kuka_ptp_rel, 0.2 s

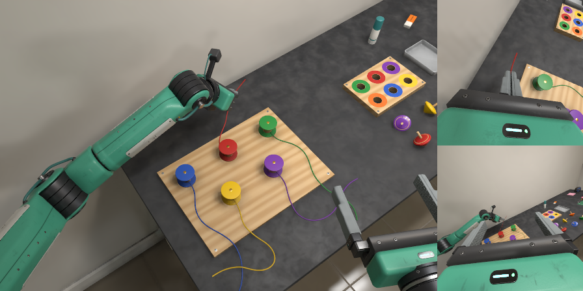R joints 38 48 7 142 -116 75 27, 497 -264 1221, 86 48 -13, 48 -87 -4, 110. L joints 60 15 -47 69 -144 64 17, 855 86 903, 67 -25 -70, -35 -94 0, 1. Torso joints 573. Camera 203 -159 1712, 50 23 -84, 35 -94 -5

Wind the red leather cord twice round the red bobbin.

L: PTP_REL {A1 0.69, A2 -3.59, A3 -1.65, A4 -1.53, A5 -0.18, A6 -0.80, A7 -0.34}
L: GRIP(0.0)
